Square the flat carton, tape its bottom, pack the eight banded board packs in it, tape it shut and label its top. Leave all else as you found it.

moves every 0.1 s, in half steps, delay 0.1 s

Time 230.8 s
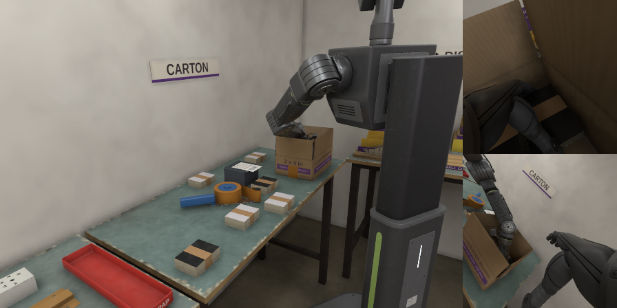C517 R642550607470595508409469526081t513469589i518610590m503611591r490611588l474605569e727514546 L602623601527593477440497420080t513519599i518405602m503407605r490406599l477414587e543557531

L491442489t499501499i500496498m500498498r500497498l500497498
R499502501501498499500 L487416488t500503498i500493496m500497498r500496498
R502520530510484490500 L486384489t501507495i500491493m500491493r500491494l500489491
R507542562518468481500 L486358492t499510492i500488491m500487490r500490494l499486488
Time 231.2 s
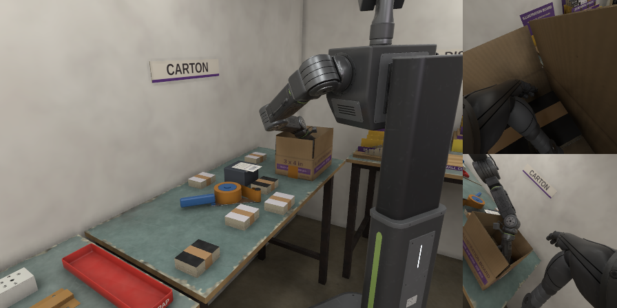C517 R642551609471595509408470523081t513469589i518610590m503611591r490611588l474605569e727514547 L600611599527594477440497420080t513522597i518401600m503403601r489401596l477411585e534551531

R510560588525456474500 L486342497t499506494i500490491r500490493e444424512
R512568597528452471500 L482340499t499503497i500495495m500494496r500494496e451418514
R513568599531450471500 L473346493500500500500r500498499l499496496
R515568597532448470500 L459362482503498500500
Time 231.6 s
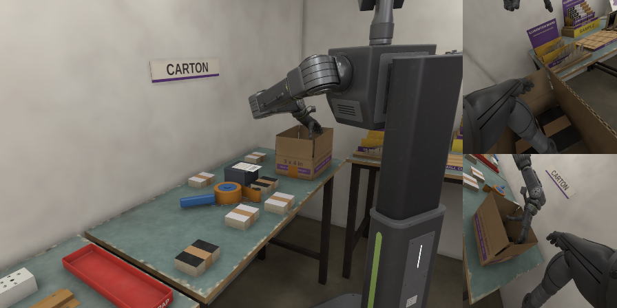C517 R644562624482597516402482495081t513469589i518610590m503611591r490611588l474605569e717512561 L597586600527594477441497420080t512529591i518393592m503392593r489391589l476401576e524538533

R513568596532448470500 L430398460507496501500l499497497
R512564592529452470500 L398436441514494503500l499497497
R507546565521466478500 L376466425517492503500e385482403
R503524534512482487500 L363482415518490504500
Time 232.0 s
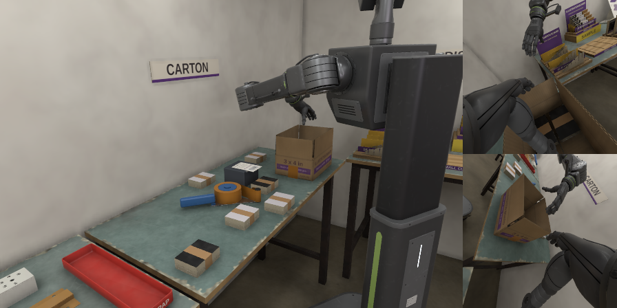C517 R646573640490596528406500467081t513469589i518610590m503611591r490611588l474605569e705514574 L583573592526595485444502418080t512529592i518393592m503392593r489392590l475397573e509532523

L358490411520490505500
R501500499 L358492408520490505500
L358494408521492504500
L357496409521492504500
